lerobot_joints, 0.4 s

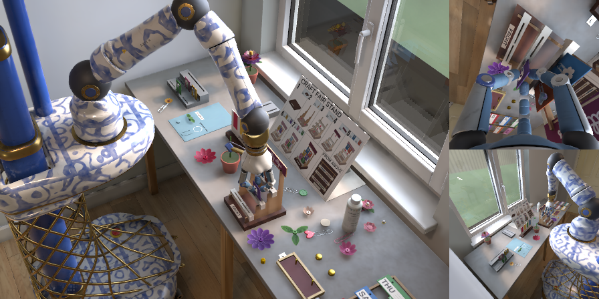R joints 18 50 -33 105 49 36 -80, 410 -316 129, 7 -2 -100, 100 -2 7, 18, tips 0 -17 146, 14 8 146, -14 9 146. Torso joints 502. Base. Camera -213 -1244 1320, 35 64 -69, 88 -48 0
{"j1.pos": 17.9, "j2.pos": 49.8, "j3.pos": -33.0, "j4.pos": 105.4, "j5.pos": 48.7, "j6.pos": 36.3, "j7.pos": -80.1, "grip.pos": 12, "thumb_x.pos": 0.0, "thumb_y.pos": -17.4, "thumb_z.pos": 146.4, "index_x.pos": 14.1, "index_y.pos": 8.2, "index_z.pos": 146.4, "middle_x.pos": -14.2, "middle_y.pos": 8.6, "middle_z.pos": 146.1, "t1.pos": 501.9, "forward.pos": 0.0, "left.pos": 0.0, "turn_left.pos": 0.0}

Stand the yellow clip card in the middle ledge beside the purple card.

{"j1.pos": 14.9, "j2.pos": 46.2, "j3.pos": -35.2, "j4.pos": 108.9, "j5.pos": 48.5, "j6.pos": 36.6, "j7.pos": -80.1, "grip.pos": 15, "thumb_x.pos": 0.0, "thumb_y.pos": -19.4, "thumb_z.pos": 146.4, "index_x.pos": 16.3, "index_y.pos": 9.2, "index_z.pos": 146.5, "middle_x.pos": -15.4, "middle_y.pos": 9.1, "middle_z.pos": 146.1, "t1.pos": 502.1, "forward.pos": 0.1, "left.pos": 0.1, "turn_left.pos": 0.0}
